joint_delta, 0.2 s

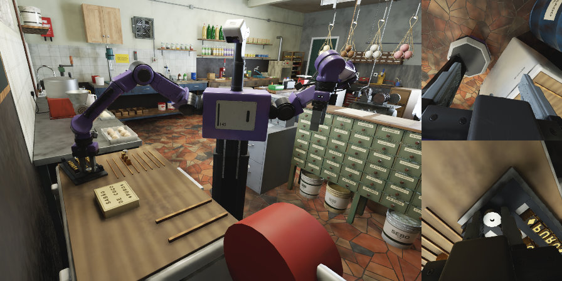R joints 140 35 -44 84 23 -54 -61, 363 -655 62, -1 -1 -100, 27 -96 1, 30. L joints 170 56 36 112 -10 -118 138, 400 290 338, 1 0 -100, 87 -50 1, 94. Torso joints 754. Base. Camera 1220 -46 562, -93 -6 -36, -8 100 3

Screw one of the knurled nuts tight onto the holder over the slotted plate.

R559547528505372510209500 L501499500499501499500500 B500500500
